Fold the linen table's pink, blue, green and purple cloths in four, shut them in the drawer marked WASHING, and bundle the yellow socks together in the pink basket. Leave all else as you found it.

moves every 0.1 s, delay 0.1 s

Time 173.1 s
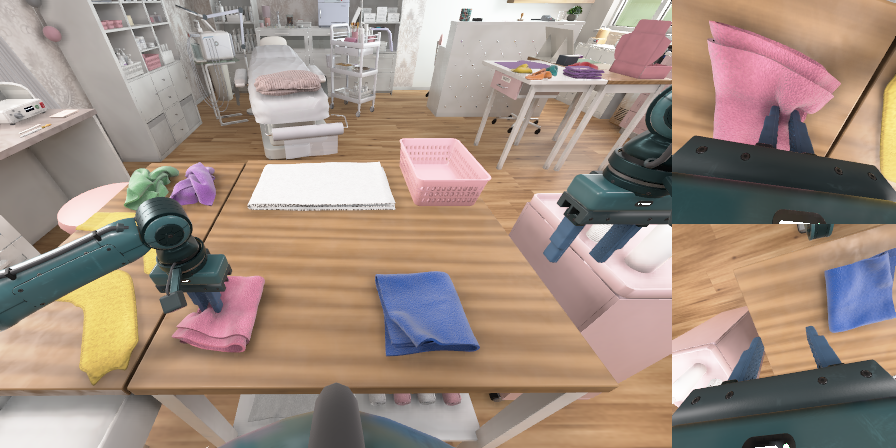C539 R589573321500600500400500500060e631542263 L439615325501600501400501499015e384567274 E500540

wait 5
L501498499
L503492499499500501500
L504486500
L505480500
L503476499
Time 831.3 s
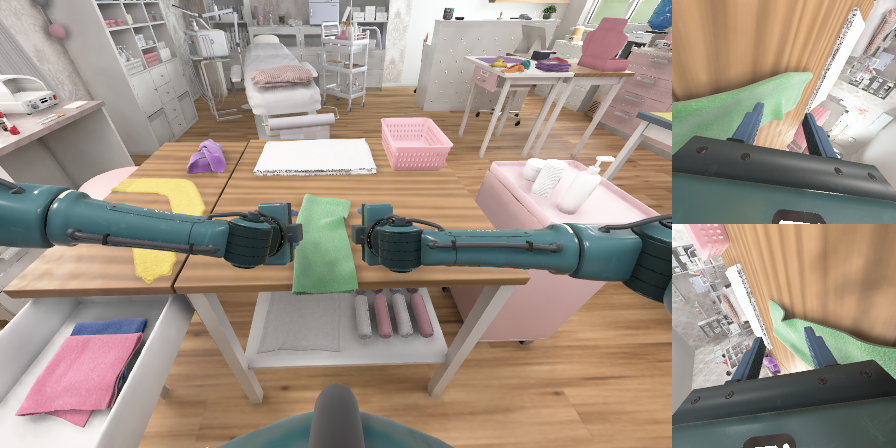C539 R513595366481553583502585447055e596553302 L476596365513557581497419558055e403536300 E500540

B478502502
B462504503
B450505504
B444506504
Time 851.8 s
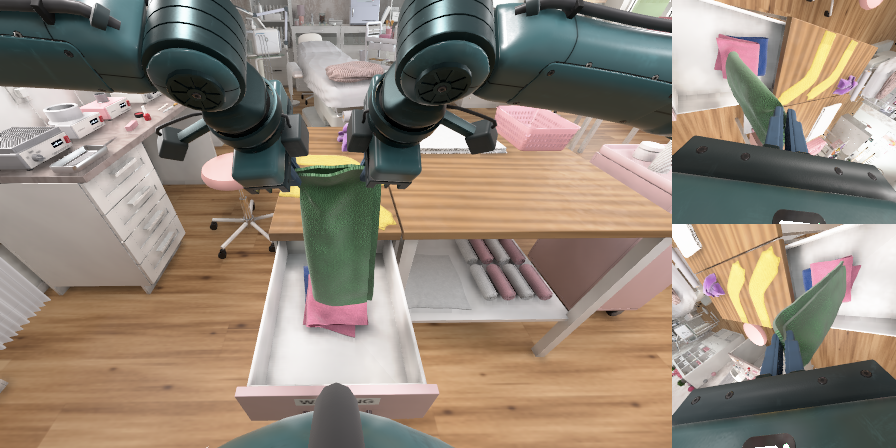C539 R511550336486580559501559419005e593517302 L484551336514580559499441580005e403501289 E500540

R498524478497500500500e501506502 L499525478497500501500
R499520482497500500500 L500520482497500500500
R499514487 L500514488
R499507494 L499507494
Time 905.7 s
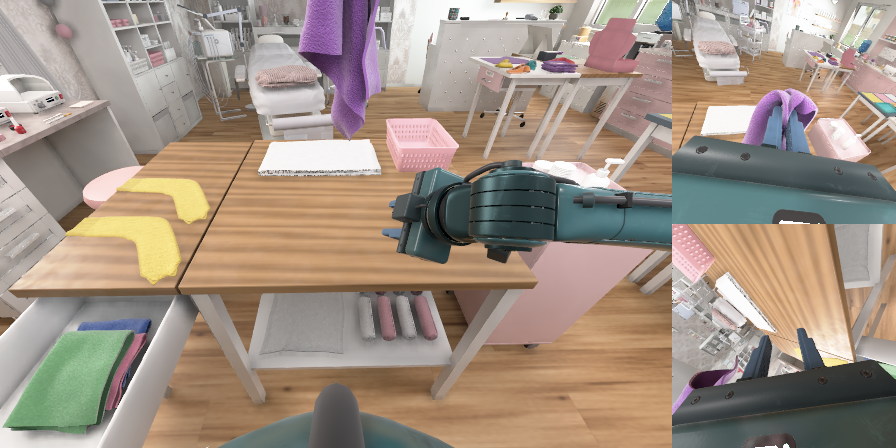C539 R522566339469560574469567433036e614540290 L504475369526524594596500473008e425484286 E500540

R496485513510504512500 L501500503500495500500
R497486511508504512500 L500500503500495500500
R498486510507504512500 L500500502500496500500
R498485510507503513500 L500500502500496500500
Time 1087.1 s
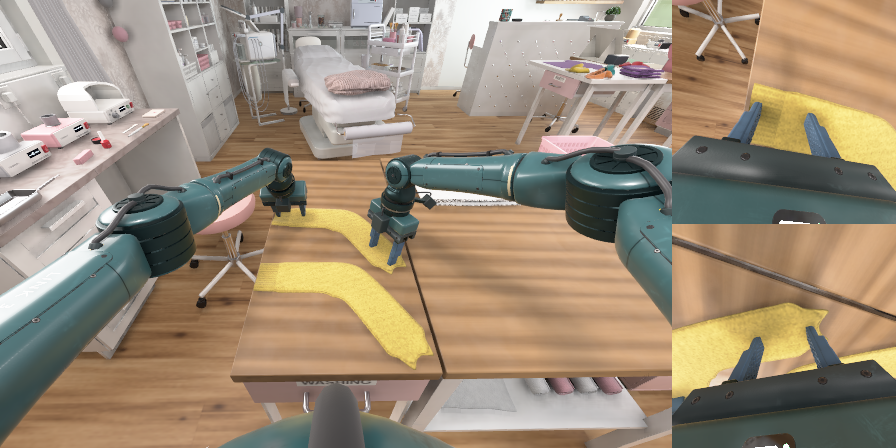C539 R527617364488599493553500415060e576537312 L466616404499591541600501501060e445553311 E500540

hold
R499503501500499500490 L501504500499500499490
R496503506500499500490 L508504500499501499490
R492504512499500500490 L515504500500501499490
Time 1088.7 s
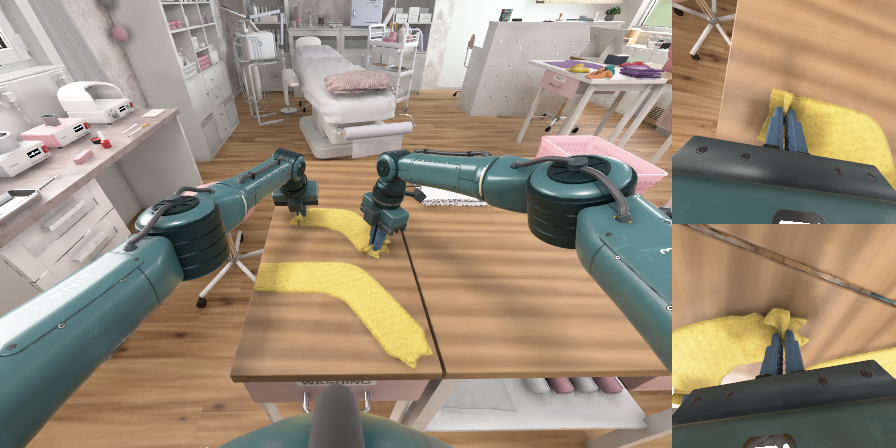C539 R523617370488599493553500415006e567541313 L474616404499591541600500500005e454553310 E500540

hold
R500499499500500500490 L499498499499500499490
R500493498 L499492498
R500485497 L500484497
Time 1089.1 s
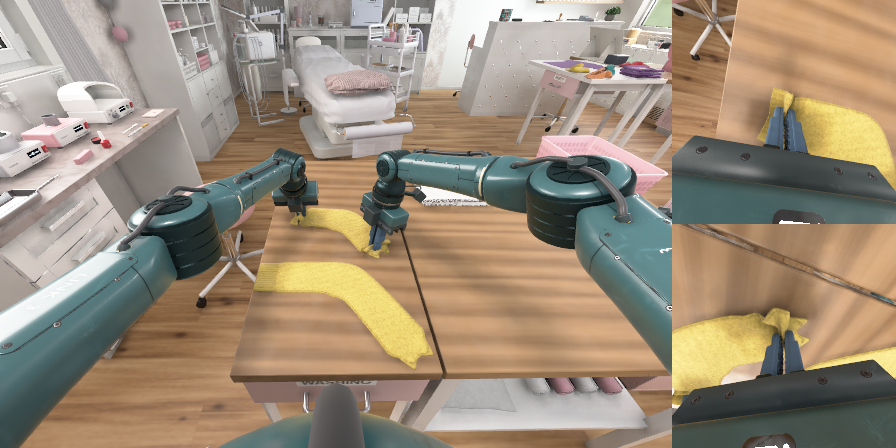C539 R523616370488599493553500415005e568540312 L474615404500591541600500501004e450552311 E500540

R500479495 L500479495499500500500
R500478493 L500478494
R500479492 L500478492
R501480491e510483497 L500479490
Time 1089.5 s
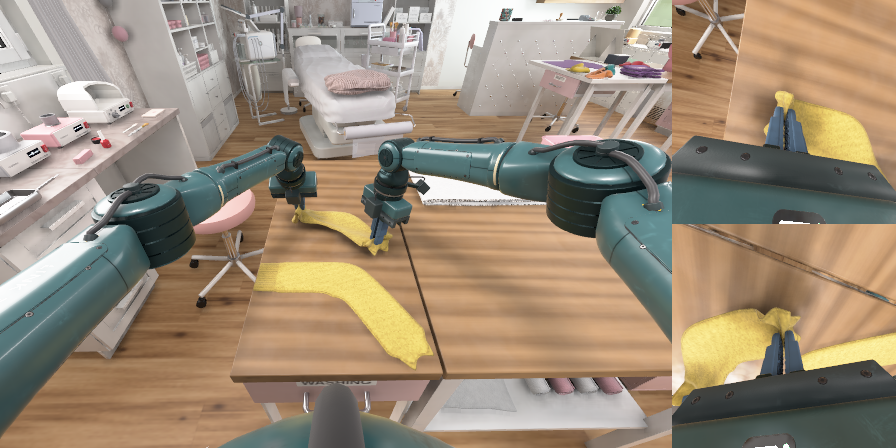C539 R523608367488599493553500415005e573534312 L474607402500592540600500501004e441548311 E500540

R502480489 L501480489
R502481487 L502481488
R502482486 L503482487
R503484485 L503483485
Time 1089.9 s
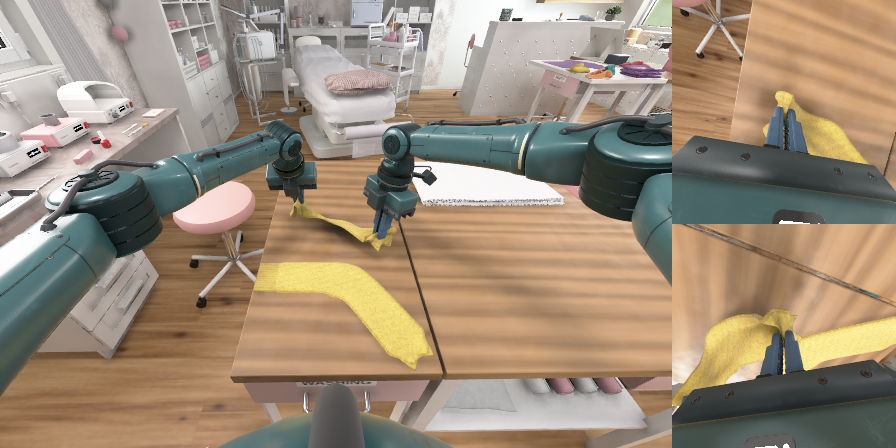C539 R523600362489599493553500416005e578527310 L474598397500592540600499501004e433544311 E500540

R503486484 L504485483
R504490482 L504489481e486490499
R504493480 L505493480
R505496479 L505496479
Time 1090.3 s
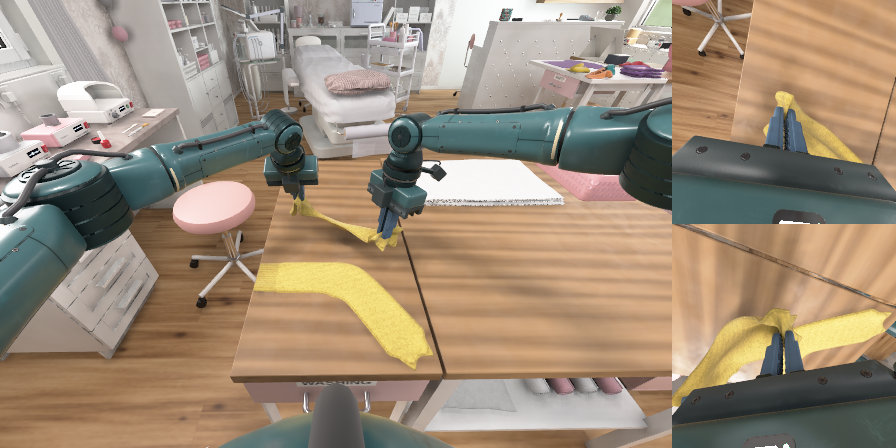C539 R525595355489599493554500416005e585523307 L476593389500592540600499501004e426540310 E500540

R505498478e515491491 L505498478
R506498478 L505498478
R506498478 L505498478
R506499479 L506498479
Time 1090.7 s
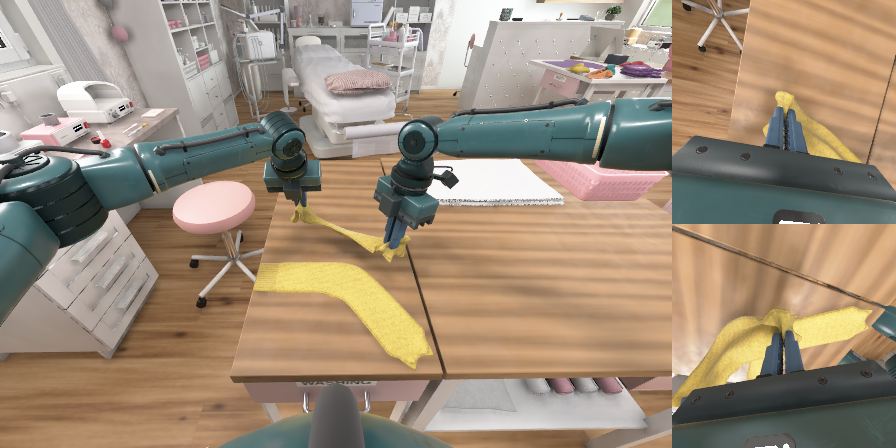C539 R528593346489599493553500415005e592520303 L478592380500591540600499501004e421539308 E500540

R506499479 L506499479
R506499479 L506499478
R505500479e513495491 L506499479
R504500483e509495493 L505500484
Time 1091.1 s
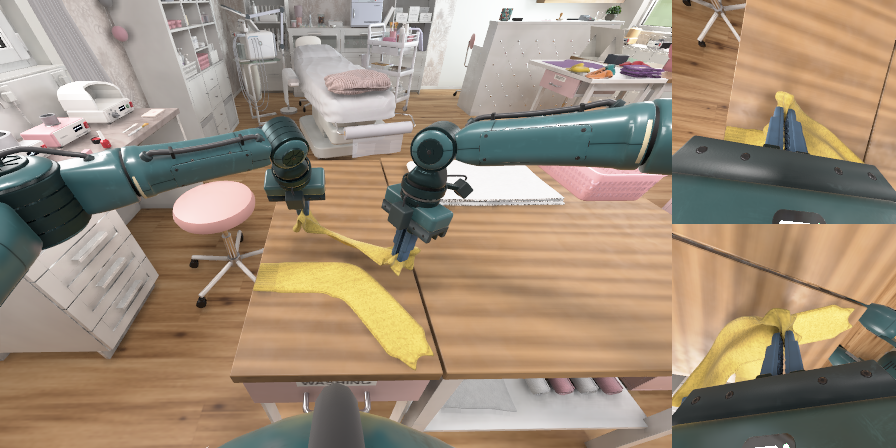C539 R530593337489599493553500416005e598518300 L481591371501591540600499501004e418539307 E500540

R503500489e508497494 L503500489
R502500494e504499497 L502500494
Re501499499
R500500500
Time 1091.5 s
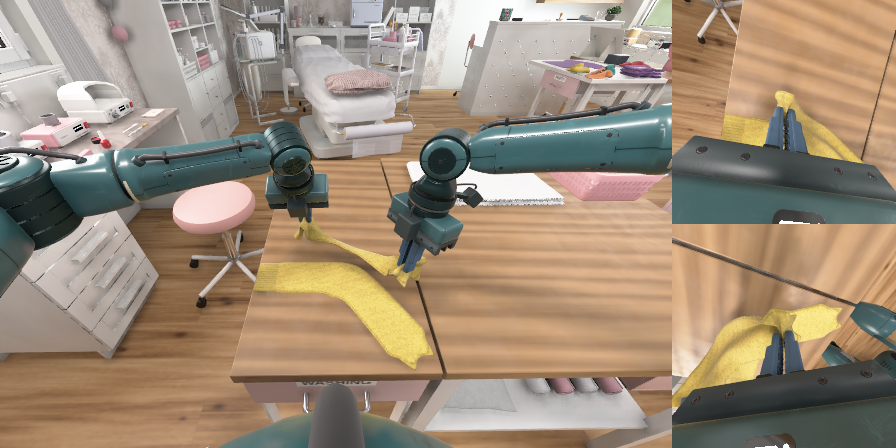C539 R532593332489599493553500415005e600517298 L482591367500592540600499501004e417539307 E500540

hold
R500501500500500501500 L500501500
R500501498 L500502497500501501500
R500502495 L500503494
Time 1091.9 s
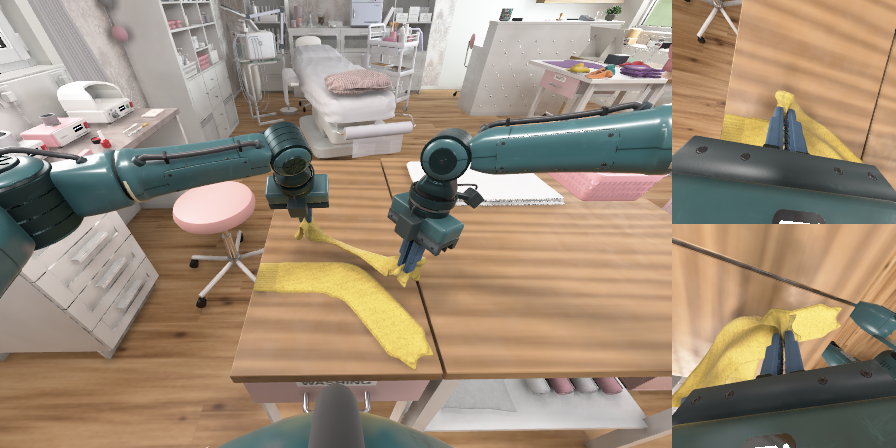C539 R532593332488599493553500415005e600517298 L483591366500592540600499501004e417539307 E500540

R499504492 L499504492
R499506491 L498506490e494498498
R499507490 L498508489
R499507490 L499507489
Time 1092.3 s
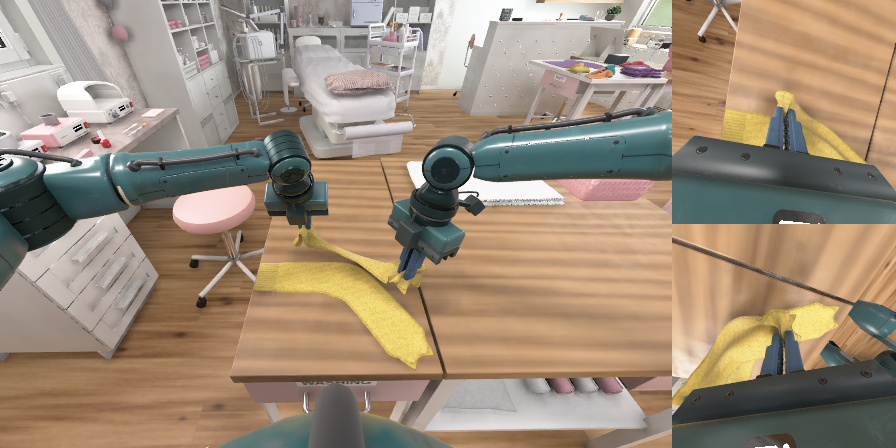C539 R531595328488599493553500415005e601518297 L482594362500591540600500500004e415539306 E500540

R499507491 L499508489
R499508492 L498508490
R498509492 L497509491
R498509492 L497509491
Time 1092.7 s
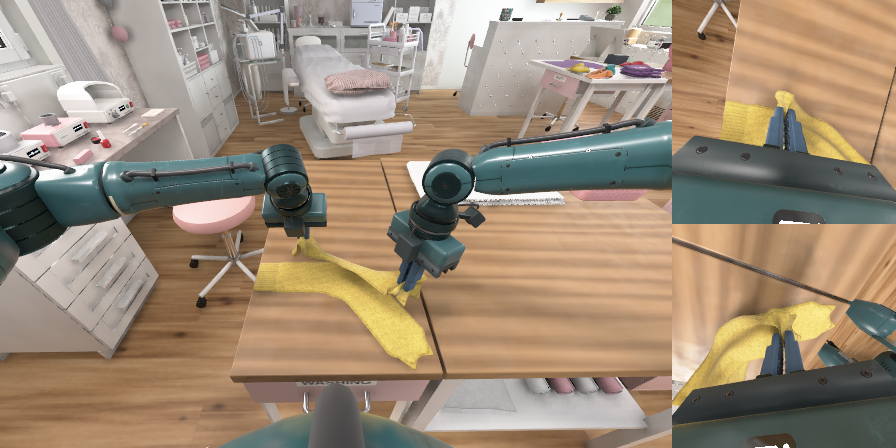C539 R531598325488599493553500415005e602519297 L481597358500592540600500500004e413540305 E500540

R497509493e499499501 L497510492500500501500
R497509493 L497510492
R497509495 L496510493
R496510495 L495510494
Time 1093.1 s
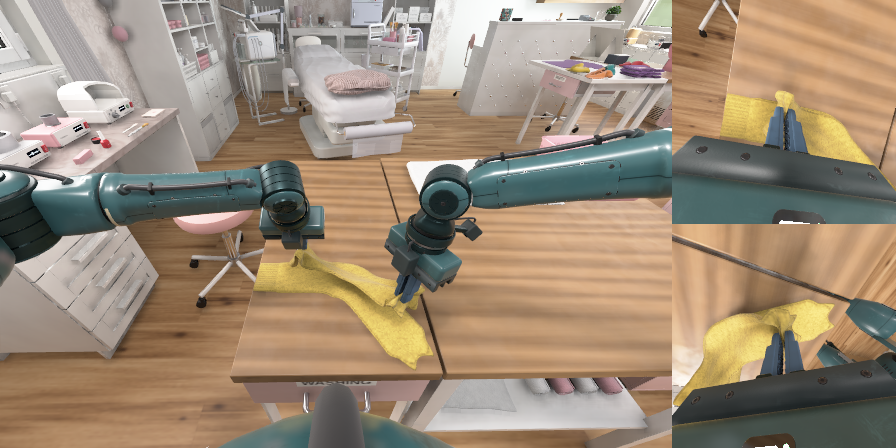C539 R530602322488599493553500415005e601520298 L480601355499591540600501500004e411542305 E500540

R495510495 L494510495
R494511496 L494511495
R494511497 L494510496
R495511497 L493510496
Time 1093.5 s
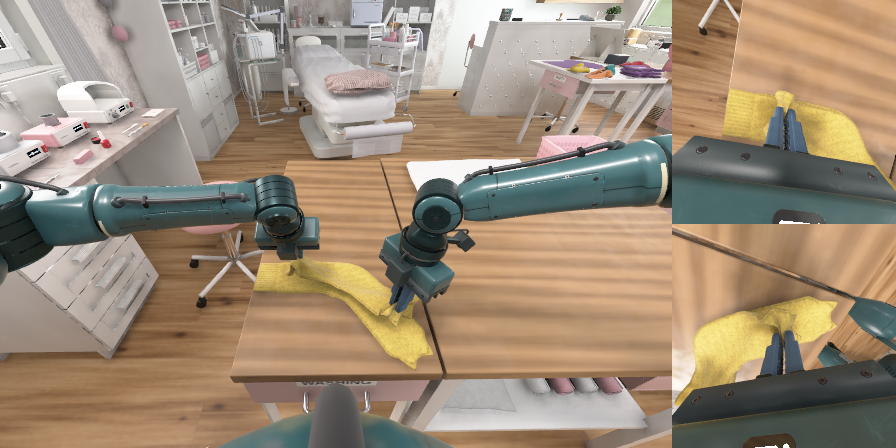C539 R527607320488599493553500415005e599522300 L478606353499592540600501500004e409544303 E500540

R495511497 L494511496
R495511497 L494511496
R496511498 L495511496
R497511498 L495511496
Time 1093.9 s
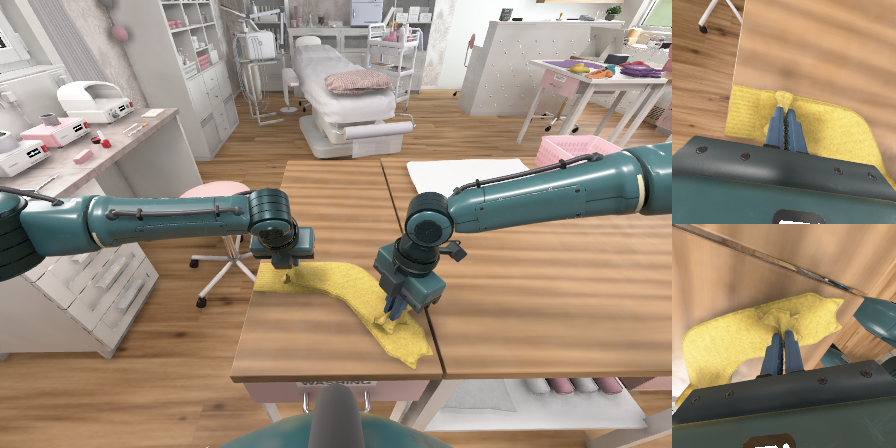C539 R525612319488599493553500415005e597524302 L475610351499592540600501500004e406547302 E500540

R497509498 L497509497
R498506499e497501502 L498506498
Re498499501 L499503499
R500501500
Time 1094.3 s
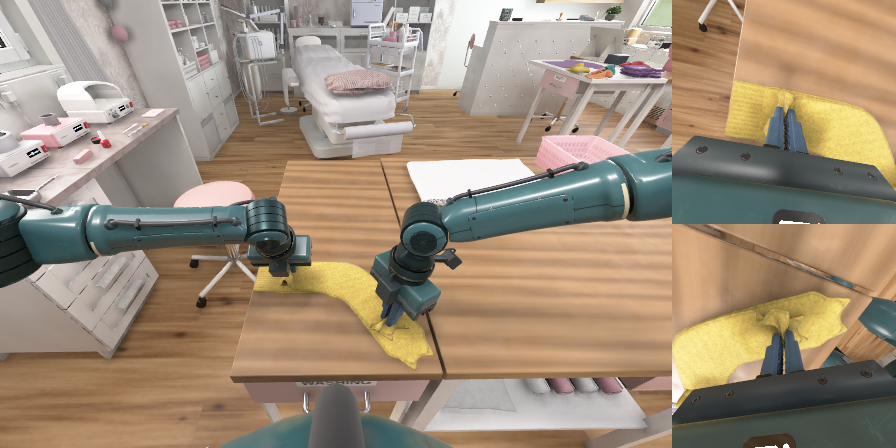C539 R525615318488599493553500415005e595525303 L474613350500592540600500500004e406548301 E500540

hold
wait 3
R502500496500500500540 L495500500500500500540
R505500492500500500540 L490500500500500500540
R506499490500500500540 L488500500500500500540
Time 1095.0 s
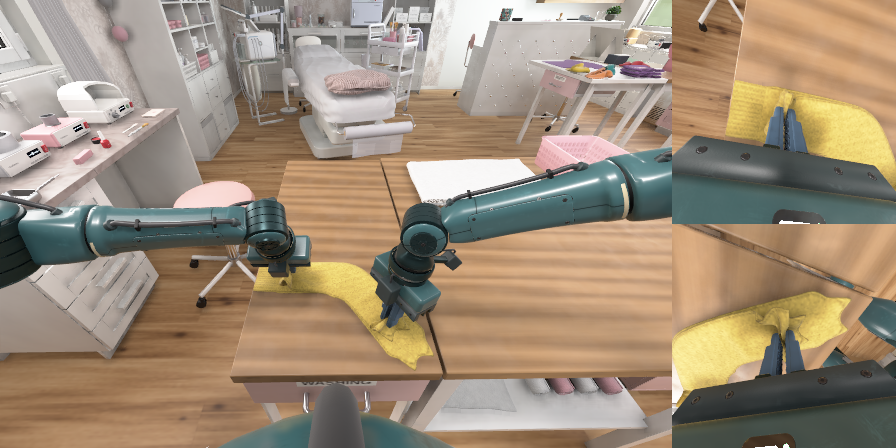C539 R525615317488599493553500415016e596525302 L473613350499592540600501500009e404548300 E500540

R506499490500500500540 L489500500500500500540
R505500491 L490500501500500500537
R504500493 L492500501
R503500496 L495500500
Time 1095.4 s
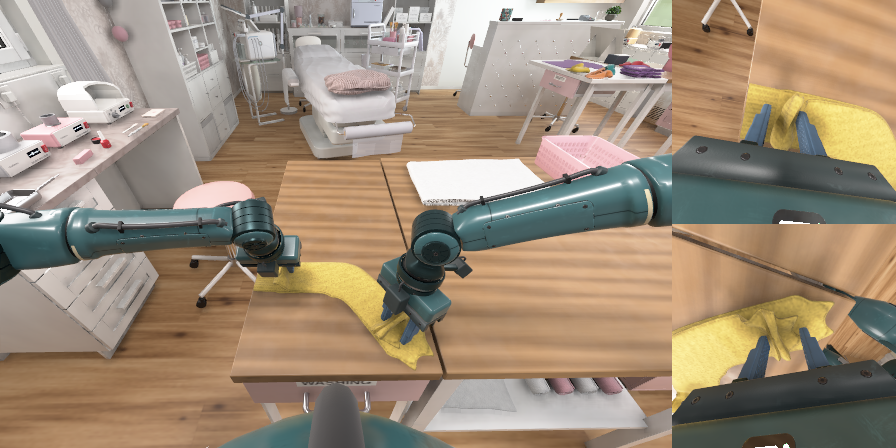C539 R528615313488599493553500415052e599525301 L468613350499592540600500500045e401548298 E500540

R502500498 L497500500
hold
hold
hold
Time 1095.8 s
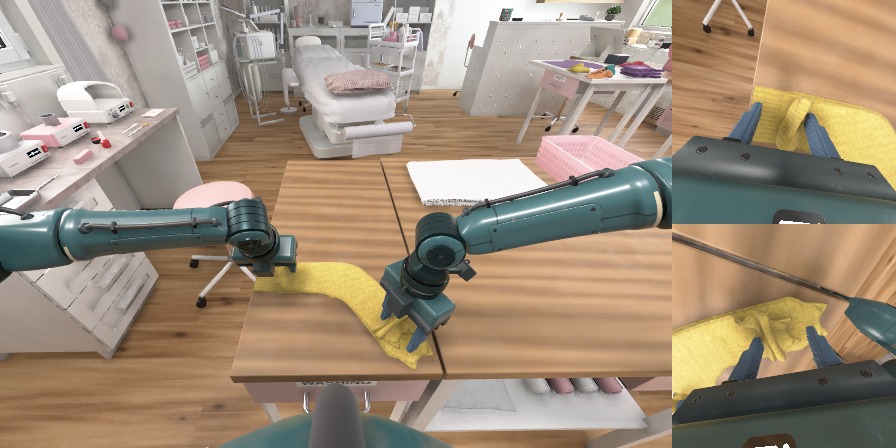C539 R528614312488599493553500415060e600525300 L467613350500592540600500500060e400548298 E500540

R500494500500500500520 L500494499
R499486500 L499487499
R499478501e503486495 L498480498
R498475503500499500500e502484495 L497477497
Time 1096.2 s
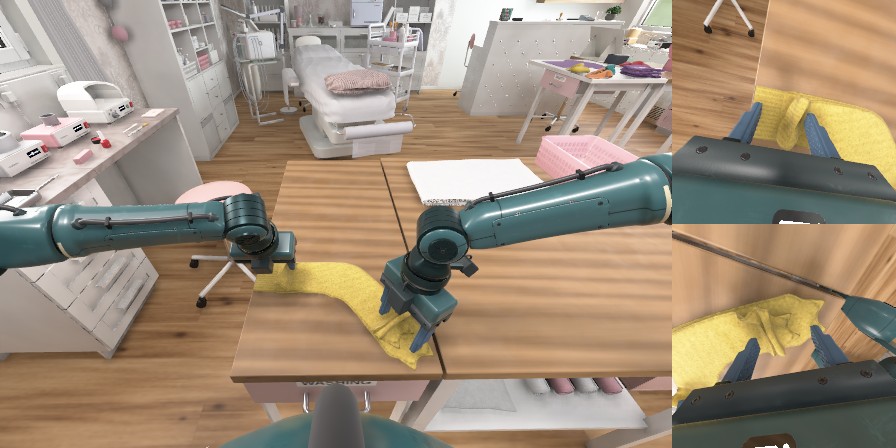C539 R528609313488599493553500415080e600522299 L467609349500592540600500500060e399545297 E500540

R497480505501497499500 L496475496501500500500
R496488507502495498500 L494476495502500500500
R493495510503492497500 L492478493503500500500
R491498513504489496500 L489480491504500500500
